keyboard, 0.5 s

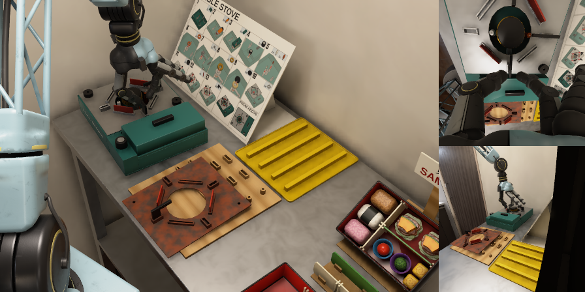R -202 833 1104, 9 99 5, 84 -10 54, 17, tips 0 -21 175, 30 123 158, 0 19 178, -30 125 157. Camera 969, 0 68 74, 100 -1 0

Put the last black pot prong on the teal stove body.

> d14 r6 s78 i1 e20 z3
